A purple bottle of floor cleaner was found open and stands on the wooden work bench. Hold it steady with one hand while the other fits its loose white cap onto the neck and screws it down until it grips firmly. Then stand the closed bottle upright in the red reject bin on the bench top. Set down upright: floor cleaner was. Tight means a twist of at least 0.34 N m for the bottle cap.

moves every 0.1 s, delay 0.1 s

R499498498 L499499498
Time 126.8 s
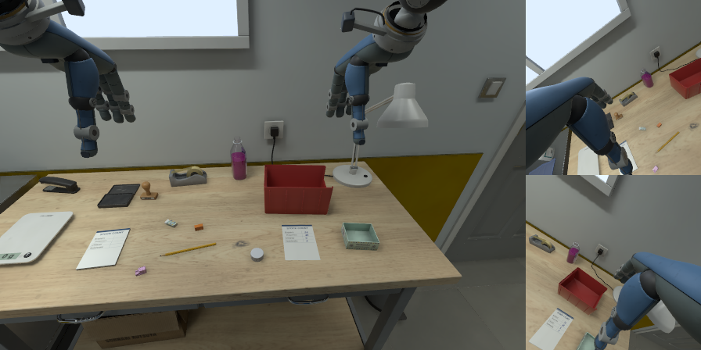C533 R552557408500600500492500600154t526483696i537667699m507668700r478668694e624464291 L413551383500600500508500400154t527517696i537333698m507332700r478331694e458445261

hold
Ri501500500m501500500r500484502
Ri503500500m502500500r500434490
Ri504500500m503500500r502407454
Rm503500500r504421417
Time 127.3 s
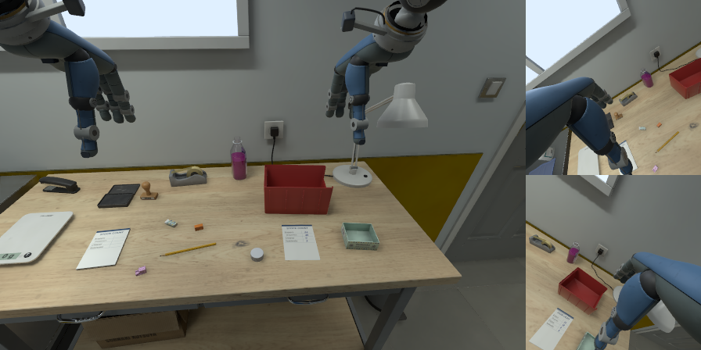C533 R552557408500600500492500600154t526483696i539667699m508668700r478621691e624464291 L413551383500600500508500400154t527517696i537333698m507332700r478331694e458445261

Rr504464427
hold
Rr500500489
Rt500501500i501498501m500499500
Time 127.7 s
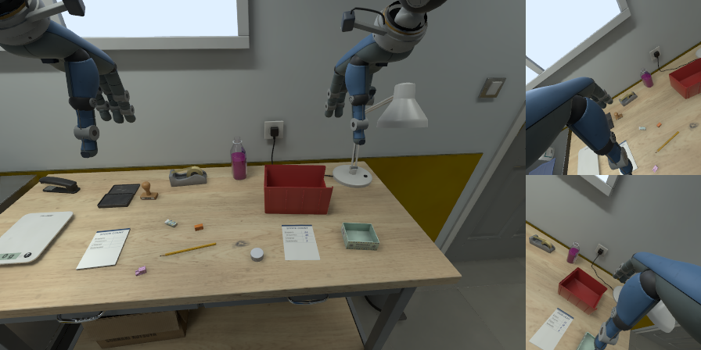C533 R552557408500600500492500600154t526482696i541667699m511668700r482564608e624464291 L413551383500600500508500400154t527517696i537333698m507332700r478331694e458445261

R496500498500499500500t500509502i501487501m500491500
R493503496500497500500t500514502i500485501m500488500
R485509491500493500500t500514502i500489500m500488500
R477516486500489500500t500508500i500490499m500488500
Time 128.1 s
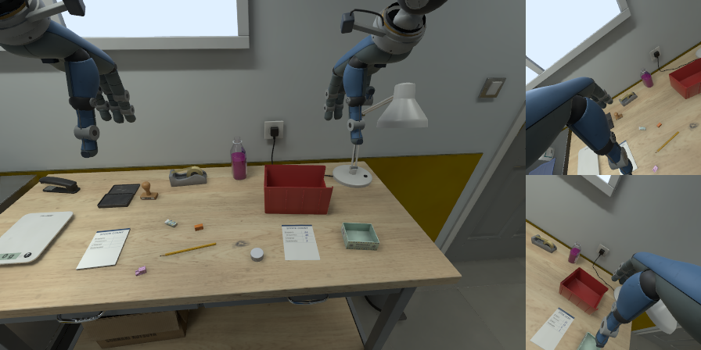C533 R551558407500600500490500600137t526492698i542653700m511658700r481564607e624464291 L413551383500600500508500400154t527517696i537333698m507332700r478331694e458445261

R468523481500485500500i500489500m500488500
R462528478501481500500t500500498i500489500m500488500e502515519
R459531477501479500500t500504498i500487500m500488500e502518522
R458532476500479500500t500510500i500488500m500488500e502521524
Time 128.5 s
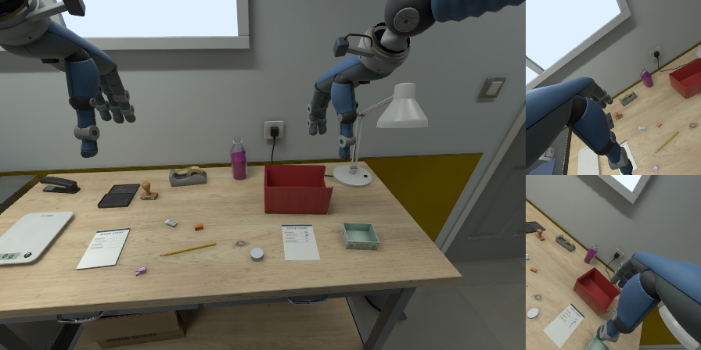C533 R540566401501600500471500596117t527498698i542640700m511643700r481564607e624466294 L413551383500600500508500400154t527517696i537333698m507332700r478331694e458445261

R458532476499479501500t500511500i500488500m500488500e499521526
R457532476499479501500t500511500i500495500m500488500e497522527
R457532476500479502500t500511500i500495500m500495500e496523529
R457532476500479502500t500511500i500496500m500495500
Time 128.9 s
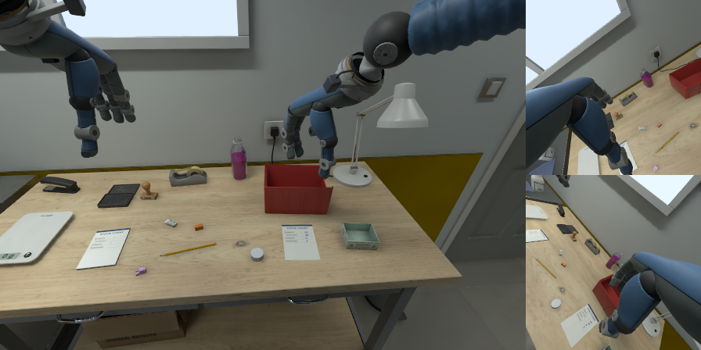C533 R525578393502600500447501585090t527512698i542627700m511628700r481564607e624472301 L413551383500600500508500400154t527517696i537333698m507332700r478331694e459445261

R458532476500479502500t500511500
R458532476500479501500t500502500r500500499
R460534477500479501500t500512499i500493499m500492498r500501496e491533534
R463537479500478501500t500500499i500499500m500499500r500501500
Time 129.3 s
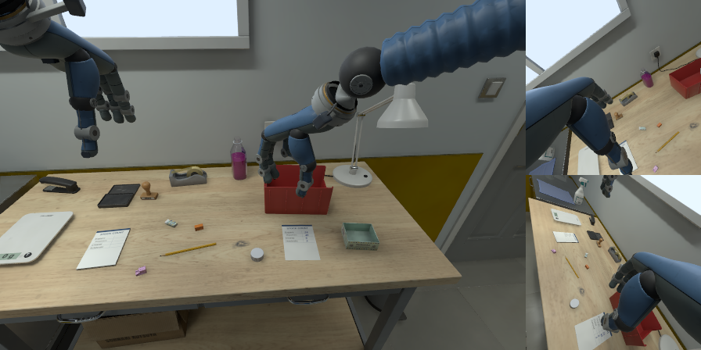C533 R511590385502600500427501568076t527522698i542623700m511624700r481564606e621478310 L413551383499600500508500400154t527517696i537333698m507332700r478331694e459445261

R470542482500479502500t500512499i500495500m500495499r500500498
R476547486499479502500t500499500i500504500m501504501r500500502
R481551489499479502500i500503500
R484554490500479502500e502566534
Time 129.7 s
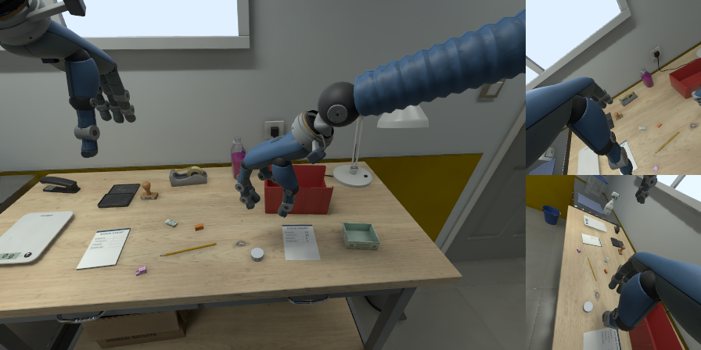C533 R499608379502600500410502543069t527528697i542622699m511623699r481565606e617495324 L413551383500600500508500400154t527517696i537333698m507332700r478331694e459445261

R486552491500480502500m500501500
R487548491500482502500
R490537494500486502500
R493525495500491501500
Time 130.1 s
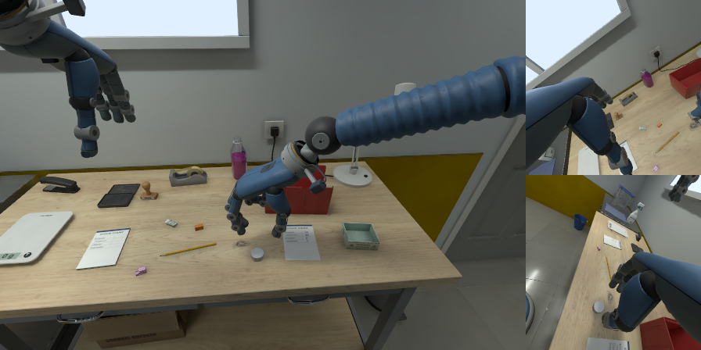C533 R495624377501600500403501523071t527527698i542623700m511624699r481565606e617510331 L413551383500600500508500400154t527517696i537333698m507332700r478331694e459445260

R496512497501495501500
R498505498
hold
hold
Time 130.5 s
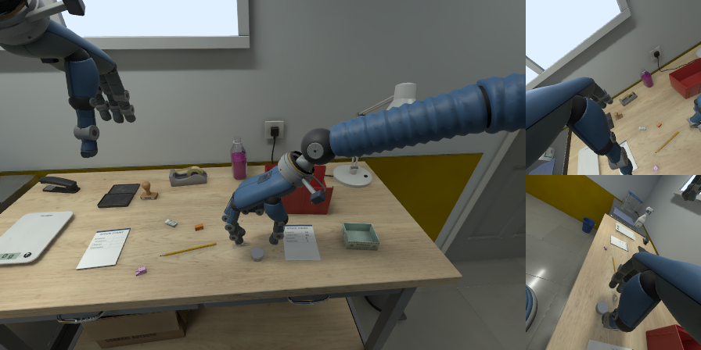C533 R494629376500600500401500516071t527527698i542623700m511624699r481565606e616518334 L413551383500600500508500400154t527517696i537333698m507332700r478331694e459445260

hold
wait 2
R499497498
R499497497
hold
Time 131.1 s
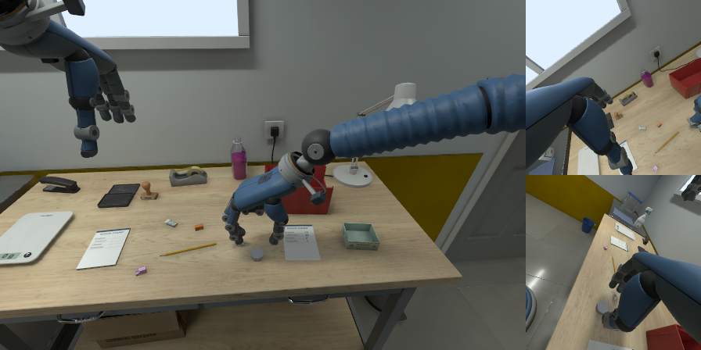C533 R494629376500600500401500517071t527527698i542623700m511624699r481565606e616518334 L413551383500600500508500400154t527517696i537333698m507332700r478331694e459445260

hold
hold
R500502499t500505500i500495500m500495500
R500507498t500511500i500488500m500488500
